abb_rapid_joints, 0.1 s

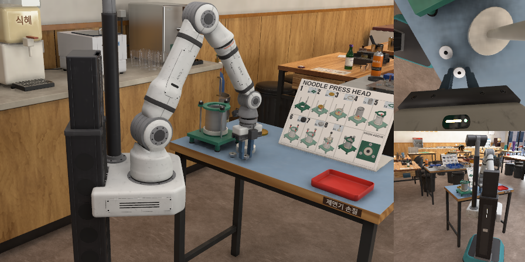R joints -25 21 128 0 32 -92, 423 171 22, -1 0 -100, 89 45 -1, 29. Torso joints 392. Base. Camera 49 -1415 656, 11 94 -32, 99 -11 3
MoveAbsJ [-25.2,20.9,127.9,0.4,31.5,-92.1], vmax, fine, tool0;
g_MoveTo 28.8;
Set_torso [391.6];
Set_base [0.0,0.0,0.0];

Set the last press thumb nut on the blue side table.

MoveAbsJ [-25.4,21.2,128.1,-0.4,30.8,-91.2], vmax, fine, tool0;
g_MoveTo 43.8;
Set_base [0.3,0.0,0.0];
